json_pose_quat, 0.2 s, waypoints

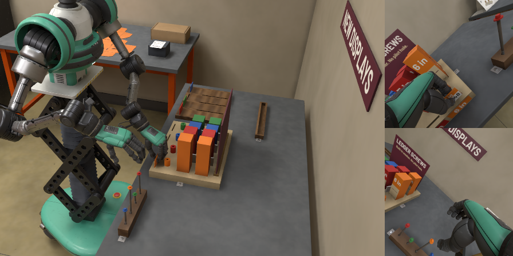R 402 -444 1053, 24 5 -97, 95 20 25, 65, tips 15 6 125, 21 87 126, 4 87 125, -12 87 122, -27 89 109. L 410 -166 835, 11 -4 -99, -97 21 -12, 0, tips 16 -38 124, 20 -53 126, 5 -51 125, -12 -48 121, -28 -49 110. Base. Camera 764 -1321 1804, -15 81 -56, 97 22 5
{"right": {"position": [0.402, -0.444, 1.053], "rotation": [0.081, 0.626, 0.770, 0.096], "gripper": 0.065, "thumb": [0.015, 0.006, 0.125], "index": [0.021, 0.087, 0.126], "middle": [0.004, 0.087, 0.125], "ring": [-0.012, 0.087, 0.122], "little": [-0.027, 0.089, 0.109]}, "left": {"position": [0.410, -0.166, 0.835], "rotation": [0.032, -0.626, 0.777, -0.052], "gripper": 0.000, "thumb": [0.016, -0.038, 0.124], "index": [0.020, -0.053, 0.126], "middle": [0.005, -0.051, 0.125], "ring": [-0.012, -0.048, 0.121], "little": [-0.028, -0.049, 0.110]}, "base": [0.000, 0.000, 0.000]}

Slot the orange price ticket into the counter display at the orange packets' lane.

{"right": {"position": [0.402, -0.443, 1.053], "rotation": [0.081, 0.625, 0.770, 0.095], "gripper": 0.066, "thumb": [0.015, 0.006, 0.124], "index": [0.021, 0.086, 0.126]}, "left": {"position": [0.411, -0.166, 0.834], "gripper": 0.001, "index": [0.021, -0.056, 0.126], "middle": [0.005, -0.052, 0.125], "ring": [-0.012, -0.049, 0.121], "little": [-0.028, -0.052, 0.110]}}
